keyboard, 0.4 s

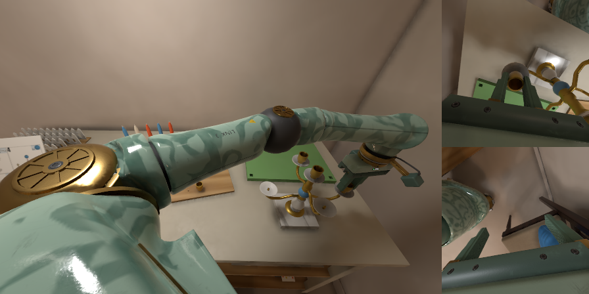R 440 618 -236, 0 100 0, 97 0 -25, 110. L 394 420 298, -1 100 0, -99 -1 -13, 28. Base. Head 50 41. Camera 1389, 0 66 75, 100 0 0

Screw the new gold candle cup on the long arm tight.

L> f1 k1 e48 x10
